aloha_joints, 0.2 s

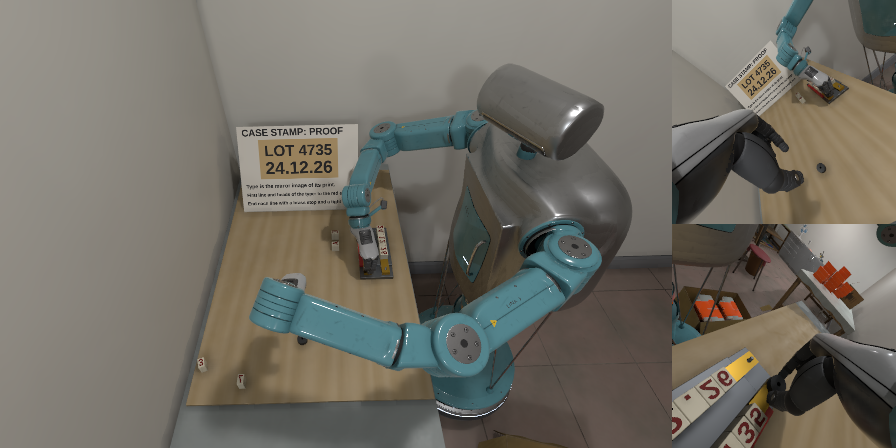R joints 75 30 -84 102 -91 57 146, 409 -13 54, 0 -1 -100, -17 99 -1, 12, tips 15 27 124, 15 64 125, 7 45 64. L joints 97 36 -64 53 108 -96 -65, 586 258 261, -2 2 -100, -6 100 2, 21, tips 15 -22 125, 15 -72 126, 7 -43 74. Torso joints 276. Base. Camera 513 650 925, -1 -70 -72, -100 3 -1
[1.687, 0.629, -1.120, 0.923, 1.883, -1.677, -1.131, 0.22, 0.015, -0.022, 0.125, 0.015, -0.072, 0.126, 0.007, -0.043, 0.074, 1.315, 0.524, -1.468, 1.786, -1.594, 0.996, 2.545, 0.13, 0.015, 0.027, 0.124, 0.015, 0.064, 0.125, 0.007, 0.045, 0.064, 0.276, 0.000, 0.000, 0.000]

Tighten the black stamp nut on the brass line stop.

[1.688, 0.628, -1.120, 0.921, 1.882, -1.678, -1.132, 0.22, 0.016, -0.022, 0.125, 0.015, -0.071, 0.126, 0.007, -0.043, 0.073, 1.307, 0.557, -1.478, 1.851, -1.702, 0.937, 2.726, 0.10, 0.015, 0.028, 0.124, 0.015, 0.064, 0.125, 0.007, 0.045, 0.063, 0.276, 0.000, 0.000, 0.000]
